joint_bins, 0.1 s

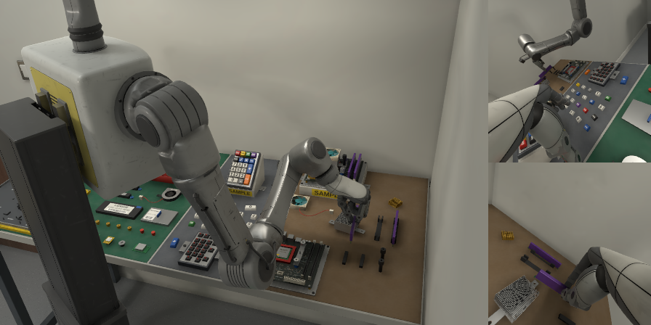R joints 8 13 -20 106 -27 -102 77, 538 -323 95, 4 -6 -100, 47 -88 7, 0, tips 17 40 133, 18 57 135, 7 48 69, -11 46 61. L joints 27 72 -65 140 58 -42 -11, 378 193 133, 0 0 -100, -14 99 0, 104, tips 9 10 133, 25 -112 135, 7 -113 135, -11 -113 131. Torso joints 906. Base. Camera -307 -903 880, 54 67 -51, 75 -66 -7

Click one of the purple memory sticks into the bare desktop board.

118 128 124 138 123 126 129 1 128 128 128 128 128 128 128 128 128 128 128 128 128 128 128 128 128 128 128 255 128 128 128 128 128 128 128 128 128 128 128 128 128 128 128 128
